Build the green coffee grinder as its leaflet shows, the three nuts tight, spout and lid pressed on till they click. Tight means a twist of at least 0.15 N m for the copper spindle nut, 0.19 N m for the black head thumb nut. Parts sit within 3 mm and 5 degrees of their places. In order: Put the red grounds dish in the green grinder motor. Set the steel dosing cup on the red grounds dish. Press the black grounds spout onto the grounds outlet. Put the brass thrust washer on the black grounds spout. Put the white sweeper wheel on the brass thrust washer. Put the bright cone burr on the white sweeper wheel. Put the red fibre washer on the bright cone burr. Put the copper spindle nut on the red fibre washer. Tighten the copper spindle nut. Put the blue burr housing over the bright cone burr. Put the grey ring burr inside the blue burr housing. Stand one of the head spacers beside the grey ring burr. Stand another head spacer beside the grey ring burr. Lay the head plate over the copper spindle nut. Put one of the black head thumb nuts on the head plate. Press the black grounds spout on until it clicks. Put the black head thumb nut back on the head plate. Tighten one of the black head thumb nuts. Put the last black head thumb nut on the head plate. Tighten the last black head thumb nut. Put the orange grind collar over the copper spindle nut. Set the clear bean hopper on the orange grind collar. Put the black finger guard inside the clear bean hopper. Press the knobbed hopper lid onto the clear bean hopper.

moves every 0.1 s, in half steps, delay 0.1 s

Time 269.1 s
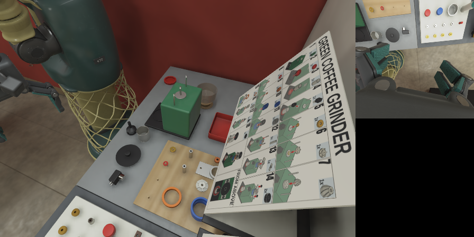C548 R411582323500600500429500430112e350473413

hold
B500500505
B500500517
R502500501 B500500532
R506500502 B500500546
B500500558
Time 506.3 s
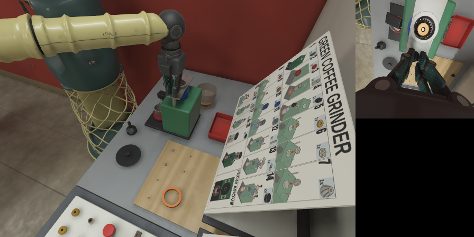C548 R491615390499600500580501440014e380544349

R506516502500608497500e499464520
R506516502501606498500e502462522
R507516501498606499500e503460525
R508514499497608500500e505458529
R508514496498608499500e505456532
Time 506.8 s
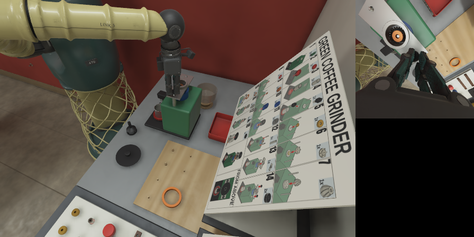C548 R490615391499600501495501400014e379533355

R509516495498608499500e505454535
R507516495497606500500e508454537
R506514492497608500500e509454540
R505514491497608500500e508454545
R503514490497608503500e511452550
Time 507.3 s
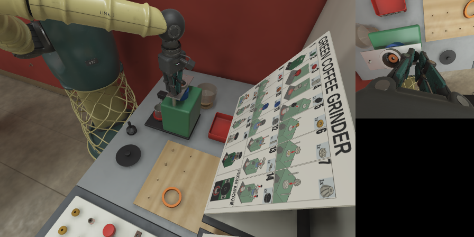C548 R491616392501600501414501450014e380520365

R502514491497608503500e513452554
R500514490497608503500e513452557
R498516493499608502500e515454561
R497516495499600502500e515460558
R497514495500564503500
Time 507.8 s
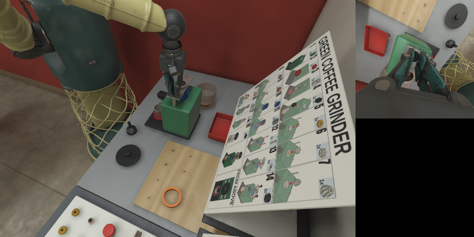C548 R492616391501600500410501544014e383508380

R495514496500524503500
hold
hold
R500500500500500500500
hold
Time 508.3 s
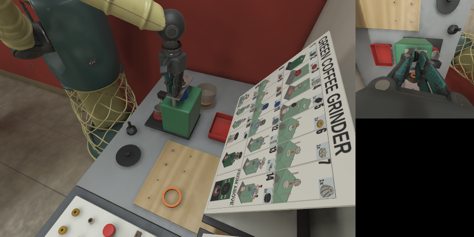C548 R492616391501600500420501559014e383506382

hold
hold
R500502500500500500519
R498506499500502503500
R497512497
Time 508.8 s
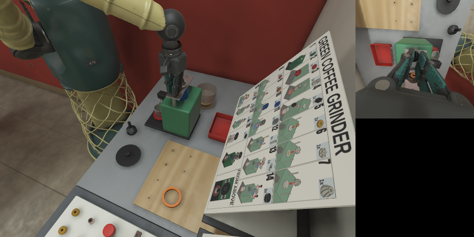C548 R492615391501600500419501559017e383506382

R498514496
hold
R496502499500488503500
R496490499500472503500
R498488499500446500500e489522463
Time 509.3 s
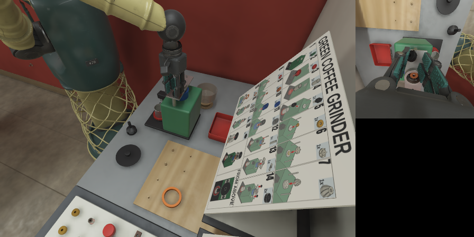C548 R492616391500600500416500554032e383507381

R501490498500418500500e488538447
R498498499499404502500e491546444
R500502500500402500500
R500502503500402500500e495546452
R500500500500402500500
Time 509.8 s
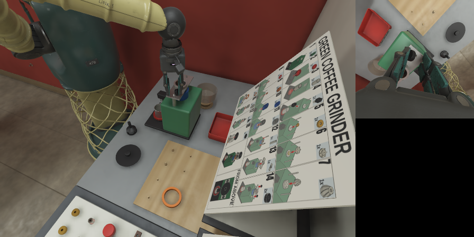C548 R492614391500600500403500477033e380518367

R500500500500402500500e497546459
R500500500500402500500e497548459
R500502500500402500500e499548463
R500500500500400500500e501546467
R499500502500400500500
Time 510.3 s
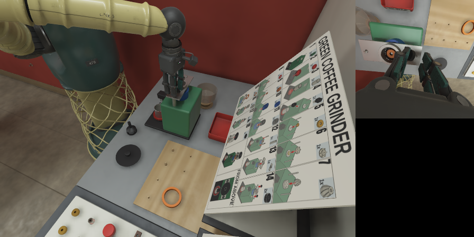C548 R491614391500600500461500408033e379531356

R499502502500402500500e503542474
R502502501498402499500e503544474
R501502498498402499500e503542477
R500500500500402500500e503540480
R499500502500402500500e504538483
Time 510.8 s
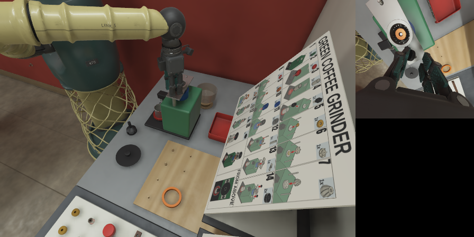C548 R492614390500600500552500414033e379542350

R499500502500400500500e503536484
R499502502499400502500e504536485
R502500501500402500500
R502500501500402500500e503534487
R500500500500402500500e506538487
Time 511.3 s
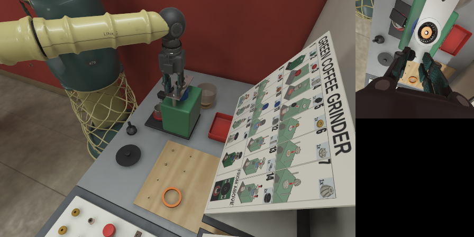C548 R492614391500600500600500491033e380552346

R498502499500402500500
R500500500500402500500e503530490
R499500502500402500500
R500500500500400500500e502528491
R500500500500402500500e502530491
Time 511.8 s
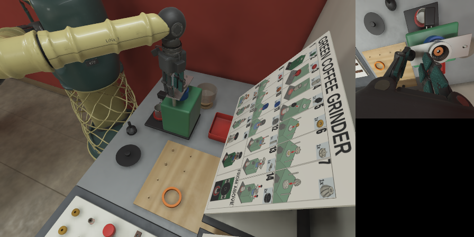C548 R491614391500600500566500575033e381560343

R500510500500422500500
R500522500500450500500e502524494
R502518501500474500500e499518494
R500512503500490500467e500510497
Re501508498
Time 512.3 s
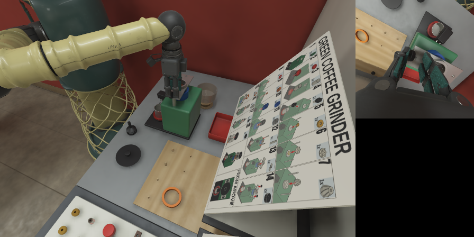C548 R491616390500600500519500598033e381564342

hold
R502512510
R504512508503504500500
R504512508504538498500
R504512508504580498500e496488502
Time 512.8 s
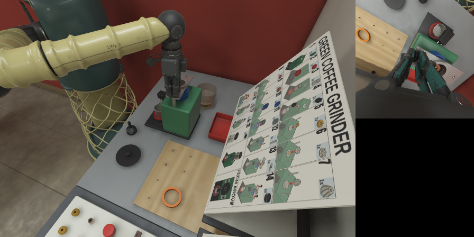C548 R491616389499600498522502597014e381563342

R504512511504602498500e497488503
R503514515504604498500e499486504
R503514518504584498500e499492502
R503500505500478500500e501508498
hold
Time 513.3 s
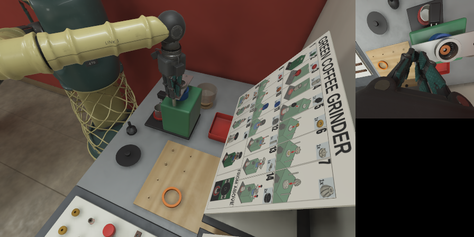C548 R491616388499600496582503557014e381558344

hold
hold
R498502499
R499504502500502500514
R499512507
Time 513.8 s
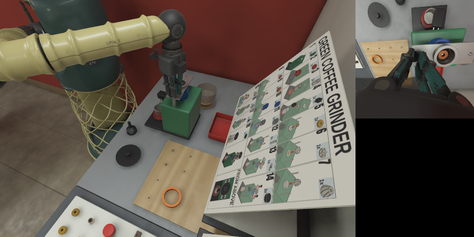C548 R491615388499600497568503573014e381559343

R500514513500498500519
R500504510502484501500
R499492507502468501500e504510498
R499492504502450501500e501514496
R500498500502438501500e501514496
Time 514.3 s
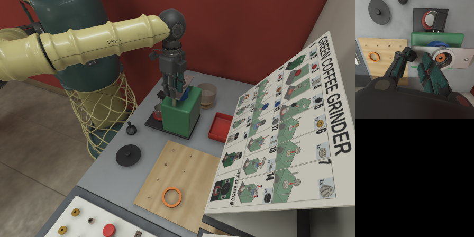C548 R491615390499600497554503584033e381561343

R500512500502444501500
R502522501502460501500e504520495
R502516501499480502500e507518498
R502512504500494500466e506512499
hold
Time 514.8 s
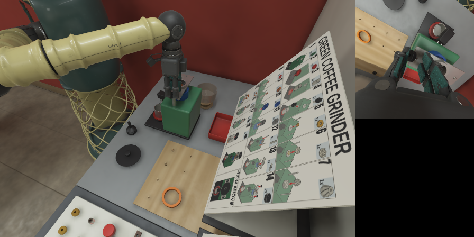C548 R491616390499600497520503598033e382564342

hold
hold
hold
hold
R502514507503512500500
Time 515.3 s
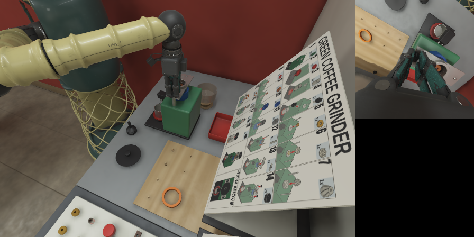C548 R491616389499600496519504598014e382563343

R502514507503550497500e497494500
R502514507503582497500e499492502
R502514510503572497500e499494502
R503514512504550498500e500500500
R503514515504538498500e498502499
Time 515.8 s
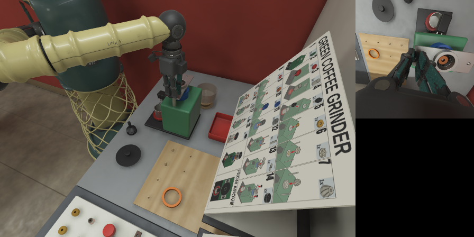C548 R491616388498600495562505578014e382559344

R505516517505536497500e498502499
R505516517505536497500e498502499
R503500503500496500500e500500500
Re501506498
hold
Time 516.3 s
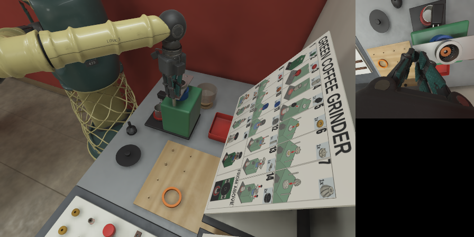C548 R491615388498600494572506569014e382558344

hold
R497502500
hold
R498494499
R498482499
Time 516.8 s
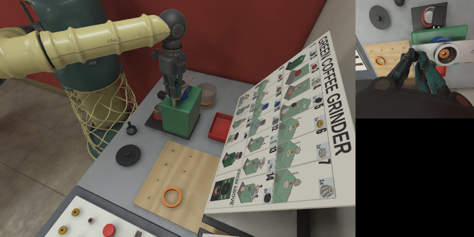C548 R491615388498600495572505569014e381558344

R500476500
R500478500
R500486500
R502494501
R502500501
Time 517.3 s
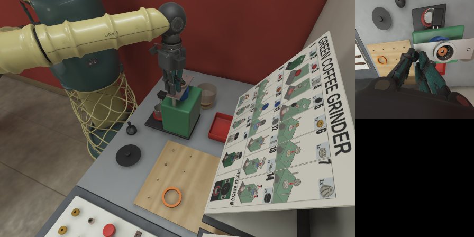C548 R491611388498600495572505569014e381555345

hold
R498500499e500508497
R488500490500506503500e491506492
R475502477500512503500e479500488
R464498474501520506500e472496487
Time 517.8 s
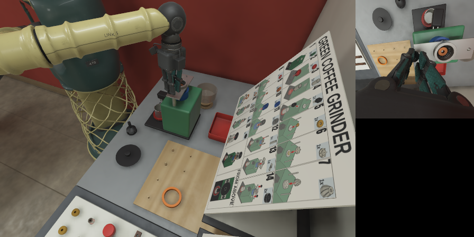C548 R489611386497600495575506566014e378555343

R459496480502528507500e473496489
R464500484502534510500
R468508485502536510500
R476524488502534510500
R482540491502534510500e498516493
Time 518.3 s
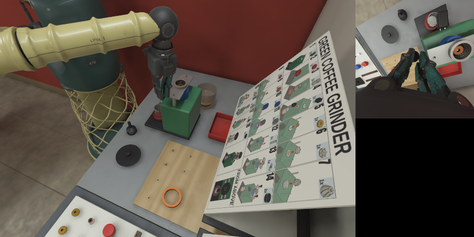C548 R479612381489599499590510543014e372554341

R488548493502536510500e502526491
R489552491502536510500
R488548493502534510500
R487548494501534508500
R487548494501534508500e496522492
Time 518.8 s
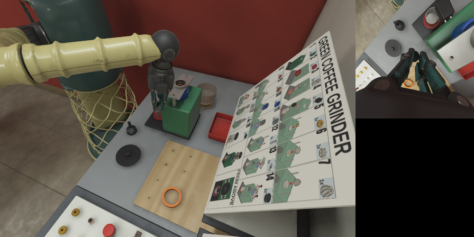C548 R476625379481598506598518512014e372560339

R488550493502534510500e498528490
R488550493504534508500e495524491
R489548494502534507500e495522491
R488548496501534508500e495524491
R487548494502536510500e492524491
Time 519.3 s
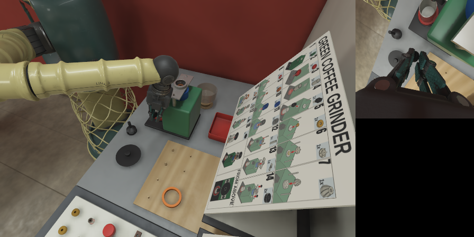C548 R472639377477596515594526480014e371566337

R488550493502536510500e488524490
R488548493501534508500e492524491
R488548493501534508500e488522490
R488548493502534507500e488524490
R488548493504534508500e488526490
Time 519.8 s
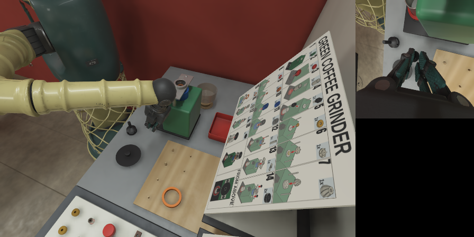C548 R469652375475594525580535451014e368573334

R488548493502534510500e488528490
R488548493501534508500
R488550493501534508500
R489548494502534507500
R489544494502532507500e482524491
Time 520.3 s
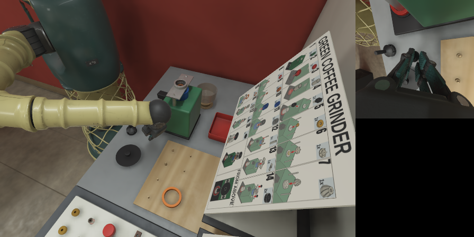C548 R465666373477591535557542429014e365580332

R491536495502528507500e483522492
R493528497501520506500e489520494
R495520496500516503500e491514495
R497516497500512503500
R497510500
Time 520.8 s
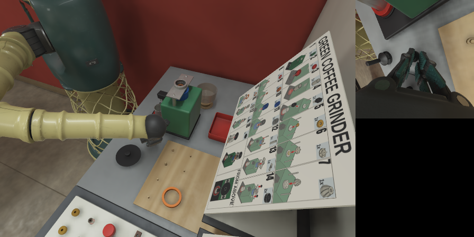C548 R463674372481589541538545419014e362584330

R499504502500502500500
hold
hold
R500502500
R500506500
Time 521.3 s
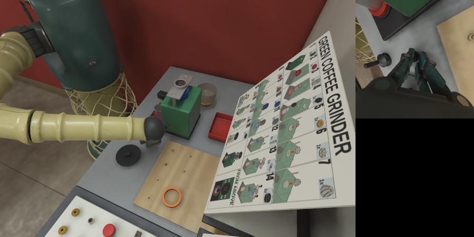C548 R463675372481589541537545419014e362584330

R500508500
R500508500
R502506501
R502504501
R500502500
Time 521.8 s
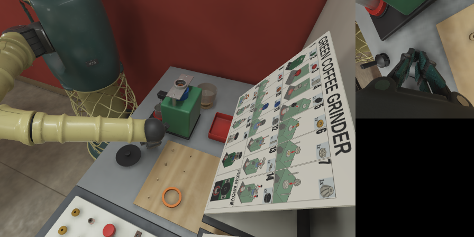C548 R463677372481589541537545419014e362585330

R500502500
R500504500
hold
R500500500
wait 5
R500498500500500500515
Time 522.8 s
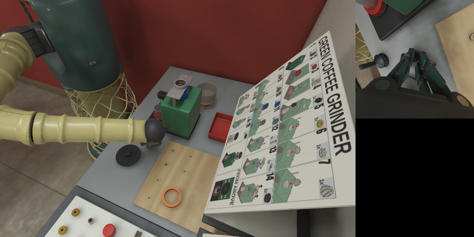C548 R463678372481589541537545419014e362586330

R500498500500500500513
R499496502
R499496502500500500508
R500494500
R502494501500500500512
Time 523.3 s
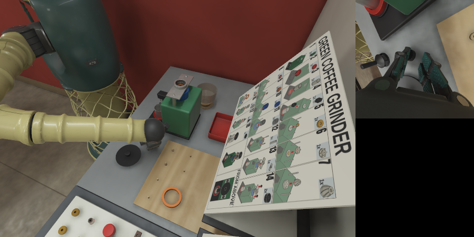C548 R463677372481589541537545419035e362585330

R502494501
R500494500500500500507
R500494500
R500494500500500500507
R500494500
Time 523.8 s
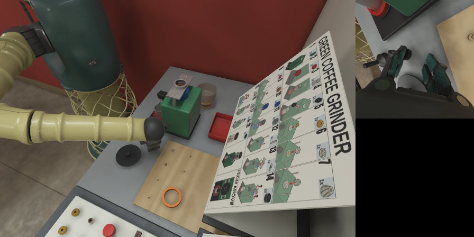C548 R463675372482589541537545419059e362584330

R500494500
hold
hold
R502498501
hold
hold
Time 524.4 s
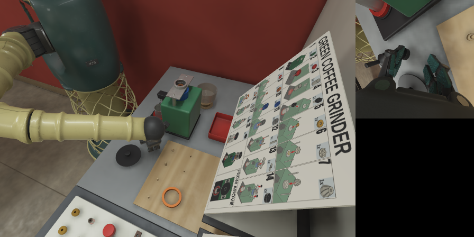C548 R463675372482589541537545419058e362583330

hold
R499500502494502498500
R499500502488504496500
R497500503482506493500
R496502502476508491500
R496502502472508490500e493460505
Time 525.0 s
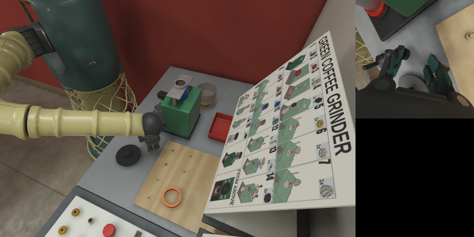C548 R463675373486594532535535413058e361577331

R497500503472508490500
R497500503472508490500
R497500503475508490500
R497500503479506491500
R497500500482506493500
